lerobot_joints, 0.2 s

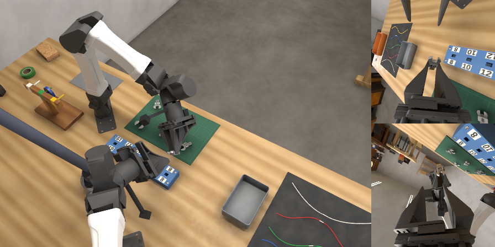R joints 85 -50 150 19 134 -21, 206 -100 162, 74 57 -35, -64 44 -63, 44. L joints 40 2 126 15 53 88, 257 -42 114, -1 -77 -64, -58 52 -62, 19. Camera 186 -549 904, 14 59 -79, 95 -31 -7
{"right_j1.pos": 85.2, "right_j2.pos": -50.4, "right_j3.pos": 150.2, "right_j4.pos": 19.0, "right_j5.pos": 133.6, "right_j6.pos": -21.2, "right_grip.pos": 59, "left_j1.pos": 39.8, "left_j2.pos": 2.1, "left_j3.pos": 126.0, "left_j4.pos": 14.6, "left_j5.pos": 53.4, "left_j6.pos": 88.1, "left_grip.pos": 25}

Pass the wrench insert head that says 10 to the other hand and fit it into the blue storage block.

{"right_j1.pos": 83.9, "right_j2.pos": -49.0, "right_j3.pos": 151.4, "right_j4.pos": 16.2, "right_j5.pos": 131.3, "right_j6.pos": -23.2, "right_grip.pos": 59, "left_j1.pos": 40.7, "left_j2.pos": 1.5, "left_j3.pos": 128.4, "left_j4.pos": 10.1, "left_j5.pos": 52.8, "left_j6.pos": 91.4, "left_grip.pos": 12}
